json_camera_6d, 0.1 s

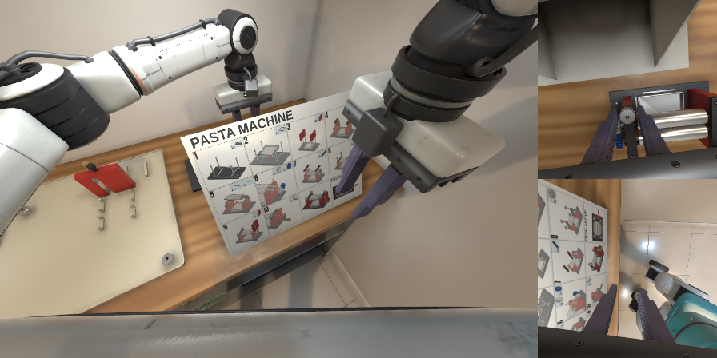R 136 31 301, 0 60 80, 33 75 -57, 37. L -59 -116 554, 0 60 80, -89 36 -27, 34. Base. Camera 489, 0 -61 -80
{"right": {"position": [0.136, 0.031, 0.301], "rotation": [0.944, -0.263, 0.201, 0.331, 0.752, -0.570], "gripper": 0.037}, "left": {"position": [-0.059, -0.116, 0.554], "rotation": [0.456, 0.711, -0.536, -0.890, 0.365, -0.273], "gripper": 0.034}, "base": [0.000, 0.000, 0.000]}

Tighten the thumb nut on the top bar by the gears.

{"right": {"position": [0.136, 0.031, 0.301], "rotation": [0.944, -0.263, 0.200, 0.331, 0.752, -0.570], "gripper": 0.037}, "left": {"position": [-0.058, -0.116, 0.554], "rotation": [0.815, 0.463, -0.347, -0.579, 0.651, -0.491], "gripper": 0.034}, "base": [0.000, 0.000, 0.000]}
